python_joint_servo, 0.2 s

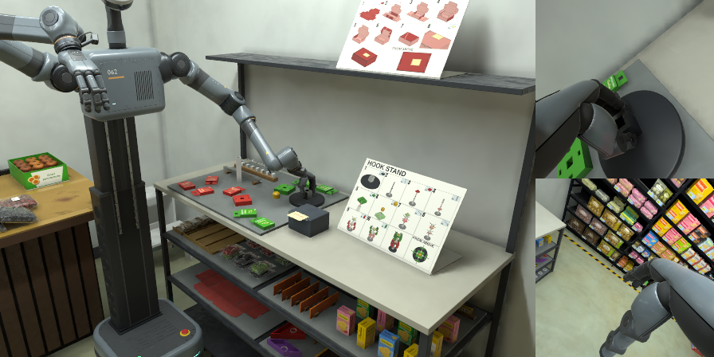R joints 1 122 16 124 100 -57 46, 526 -298 591, 0 0 -100, 100 0 0, 96, tips 17 -13 122, 29 106 123, 6 107 125, -18 107 121. L joints 13 56 -46 64 25 -62 119, 451 613 49, 0 0 -100, 2 -100 0, 26, tips 17 -29 123, 26 -71 126, 6 -71 126, -13 -42 57. Torso joints 925. Base. Camera 1684 -737 806, -69 63 -35, 68 74 -1
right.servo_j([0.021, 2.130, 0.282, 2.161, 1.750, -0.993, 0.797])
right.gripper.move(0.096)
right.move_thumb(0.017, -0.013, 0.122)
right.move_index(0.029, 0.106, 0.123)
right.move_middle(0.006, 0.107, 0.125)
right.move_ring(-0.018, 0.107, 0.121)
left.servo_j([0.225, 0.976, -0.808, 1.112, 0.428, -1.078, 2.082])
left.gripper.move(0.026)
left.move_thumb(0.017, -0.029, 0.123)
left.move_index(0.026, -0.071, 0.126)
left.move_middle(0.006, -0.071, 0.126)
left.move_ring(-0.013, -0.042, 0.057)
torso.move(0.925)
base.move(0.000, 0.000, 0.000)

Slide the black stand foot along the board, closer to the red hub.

left.servo_j([0.199, 0.991, -0.795, 1.205, 0.414, -1.129, 2.116])
left.gripper.move(0.011)
left.move_thumb(0.020, -0.055, 0.112)
left.move_index(0.024, -0.049, 0.119)
left.move_middle(0.006, -0.053, 0.118)
base.move(0.000, 0.000, -0.001)
